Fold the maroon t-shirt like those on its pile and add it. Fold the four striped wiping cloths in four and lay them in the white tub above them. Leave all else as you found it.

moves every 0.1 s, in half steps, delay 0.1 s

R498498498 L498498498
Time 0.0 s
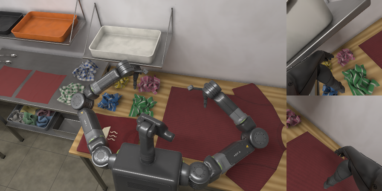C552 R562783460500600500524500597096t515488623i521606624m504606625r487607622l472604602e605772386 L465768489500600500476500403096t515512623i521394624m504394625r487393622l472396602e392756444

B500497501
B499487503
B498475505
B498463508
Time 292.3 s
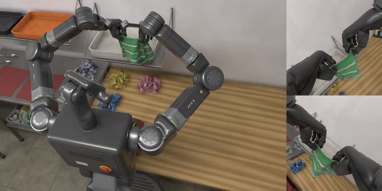C552 R481682470479597511498488599000t517545622i520560626m505558625r487554622l472556609e546687409 L457682477524597499447512416000t515454621i521441625m504443624r488445622l472444609e364678458

hold
B499499500
R500498498 B495492499
B488480498
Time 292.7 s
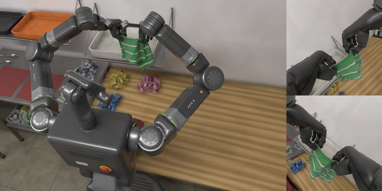C552 R481682470479597511498488599000t517545622i520560626m505558625r487554622l472556609e547687408 L458682477524597498446512416000t515454621i521441625m504443624r488445622l472444609e365678457

B480468497
B473458496
B470452495
B470451496
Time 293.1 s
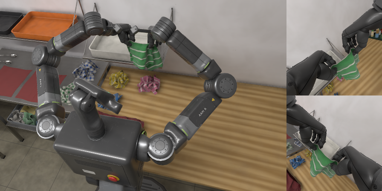C552 R497682454479597512499488599000t517545622i520560626m505558625r487554622l472556609e562687392 L474682460524597498445512417000t515454621i521441625m504443624r488445622l472444609e380677443

B473456496
B477463497
B484475497
B492488499
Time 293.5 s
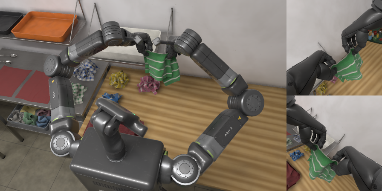C552 R512682439478597512500488599000t517545622i520560626m505558625r487554622l472556609e574687378 L489682445523597498445512418000t515454621i521441625m504443624r488445622l472444609e393678430

hold
hold
hold
hold
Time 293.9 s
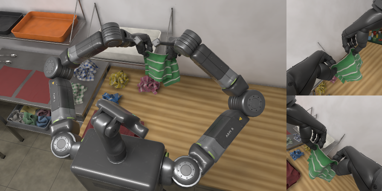C552 R510682440479597512500488599000t517545622i520560626m505558625r487554622l472556609e574687377 L487682447524597498445512418000t515454621i521441625m504443624r488445622l472444609e393678430

hold
L504494490502500500500
L498496496
hold
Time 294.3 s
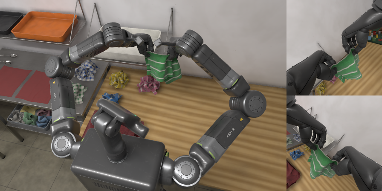C552 R512682439479597512500488599000t517545622i520560626m505558625r487554622l472556609e575687377 L488682446524597498445512418000t515454621i521441625m504443624r488445622l472444609e394678430

hold
R496498500 L496498500
hold
hold
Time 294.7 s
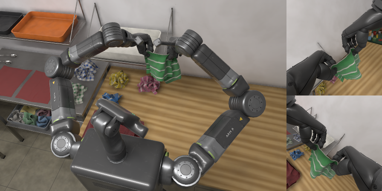C552 R511682439479597512500488599000t517545622i520560626m505558625r487554622l472556609e575687377 L488682446524597498445512418000t515454621i521441625m504443624r488445622l472444609e394677430

hold
hold
hold
hold
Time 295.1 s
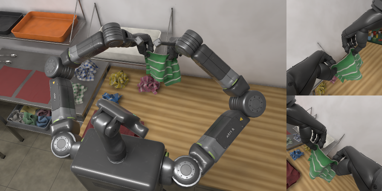C552 R511682439479597512500488599000t517545622i520560626m505558625r487554622l472556609e575687377 L488682446524597498445512418000t515454621i521441625m504443624r488445622l472444609e394677430

hold
hold
hold
hold
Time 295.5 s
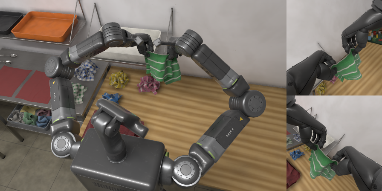C552 R511682439479597512500488599000t517545622i520560626m505558625r487554622l472556609e575687377 L488682446524597498445512418000t515454621i521441625m504443624r488445622l472444609e394678430

hold
hold
hold
hold
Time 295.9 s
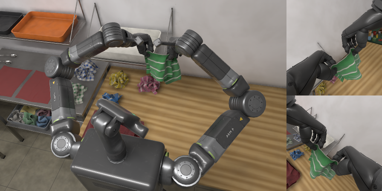C552 R511682439479597512500488599000t517545622i520560626m505558625r487554622l472556609e575687377 L488682446524597498445512418000t515454621i521441625m504443624r488445622l472444609e394678430

hold
hold
hold
hold
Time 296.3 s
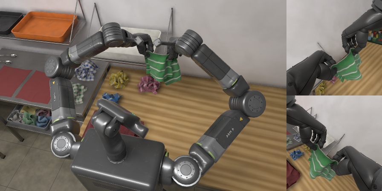C552 R511682439479597512500488599000t517545622i520560626m505558625r487554622l472556609e575687377 L488682446524597498445512418000t515454621i521441625m504443624r488445622l472444609e394678430

hold
hold
hold
hold
hold
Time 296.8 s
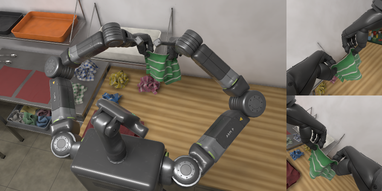C552 R511682439479597512500488599000t517545622i520560626m505558625r487554622l472556609e575687377 L488682446524597498445512418000t515454621i521441625m504443624r488445622l472444609e394678430

hold
R500502498 L498502498
R500508498e498518506 L498508498e506522506
R500518498e496534510 L498520498e512538508
R498530498e494546512 L498530498e514552510
R500538498e496552512 L498538498e512556508
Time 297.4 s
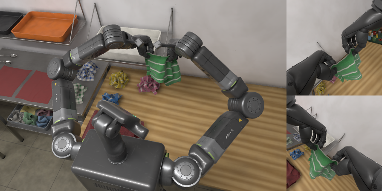C552 R511686439479597512500488599000t517545622i520560626m505558625r487554622l472556609e574692378 L488686446524597498445512418000t515454621i521441625m504443624r488445622l472444609e395684431

R500548498e498560512 L498548498e512564510
R500558498e500566512 L500558500e510570512
R500556498e500562510 L500554500e508566512
R498548500e500554510 L498548500e508558510
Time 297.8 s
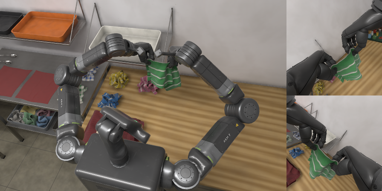C552 R511697439479597512500488599000t517545622i520560626m505558625r487554622l472556609e574704380 L488697446524597498445512418000t515454621i521441625m504443624r488445622l472444609e397697433

R498542500e498550512 L498542498e508552508
R498544498e498552512 L498544498e508556510
R500546498e500556514 L498546498e510558512
R500544498e500552512 L498544500e510554510
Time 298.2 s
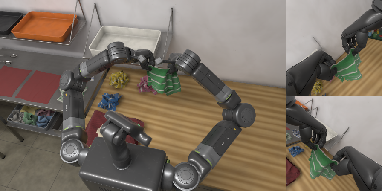C552 R511706440479597512500488599000t517545622i520560626m505558625r487554622l472556609e574715383 L488706446524597498445512418000t515454621i521441625m504443624r488445622l472444609e399708435

R500544500e500550514 L500544500498500500500e508554512
R500546498498500500500e502554514 L498546500e510554514
R500548498e500556516 L498548498e510556516
R500544498e502552516 L498544498e508554514
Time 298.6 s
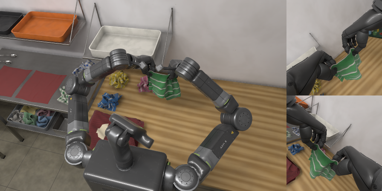C552 R511716440479597511500489599000t517545622i520560626m505558625r487554622l472556609e574726385 L488716447524597497445511418000t515454621i521441625m504443624r488445622l472444609e400719438

R500544500e502552516 L498544498e510554514
R498542498e502550516 L498542498e510552514
R498536498e502544516 L498536500e510546514
R498538498e502546516 L498540498e510548516
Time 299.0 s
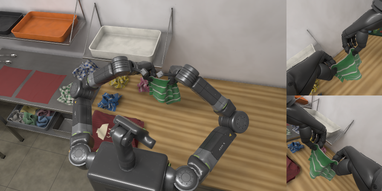C552 R511724440479597511500489599000t517545622i520560626m505558625r487554622l472556609e574735389 L488724447524597498445512417000t515454621i521441625m504443624r488445622l472444609e402729441

R500544498e502552520 L498546498e512554518
R500546498e502556522 L498546498e512556518
R500544498e502552522 L498544498e514554518
R498544496e502552522 L498544496e514554520
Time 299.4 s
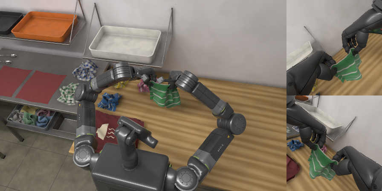C552 R511734440479597511500489599000t517545622i520560626m505558625r487554622l472556609e574745393 L488734447524597497445512417000t515454621i521441625m504443624r488445622l472444609e404740444

R498546496e502554524 L498546496e516556520
R498542496e502552524 L498542496e516556520
R498536496e500546524 L498536496e518548520
R498526494502500500500e498538526 L498526494502500500500e520540518
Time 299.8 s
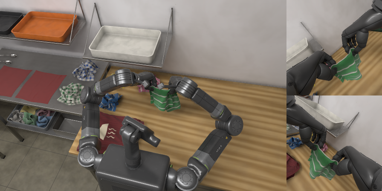C552 R511742440479597511500489599000t517545622i520560626m505558625r487554622l472556609e574755397 L488742447524597498445512417000t515454621i521441625m504443624r488445622l472444609e407750448

R498516492e496528520 L496516494e518530514
Re496512512 L496502494e512516506
R498496494
hold
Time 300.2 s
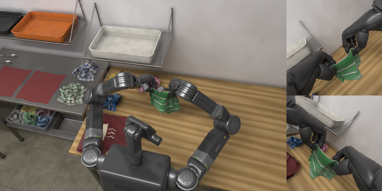C552 R511744439479597512500488599000t517545622i520560626m505558625r487554622l472556609e574758400 L488744446524597499445513418000t515454621i521441625m504443624r488445622l472444609e410753450

R500500498
hold
hold
hold
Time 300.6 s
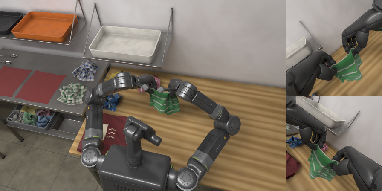C552 R511744439479597512500488599000t517545622i520560626m505558625r487554622l472556609e574758400 L488744446524597498445512418000t515454621i521441625m504443624r488445622l472444609e410754450

hold
hold
hold
hold
